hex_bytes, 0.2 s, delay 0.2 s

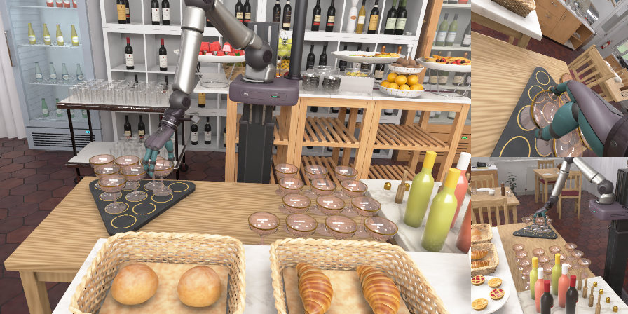R -236 505 1080, 0 100 0, -60 0 -80, 80, tips 15 1 125, 24 100 126, 7 92 126, -10 43 56, -22 42 51. Base. Camera 639, 1 39 92, 100 -4 0

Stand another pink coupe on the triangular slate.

7FE80E872800800800536800800800800800800800800800800800800800800800800800800
